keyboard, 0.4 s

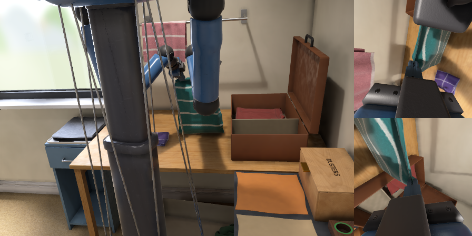R 137 414 1513, 37 70 62, 12 -69 71, 3. L -6 414 1537, 30 71 64, -12 69 -71, 2. Base. Camera 1516, -3 38 92, 100 8 0

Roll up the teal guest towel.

R> a6 f27 s31 k5 j1 z2 L> a5 f26 s32 k5 j1 z2
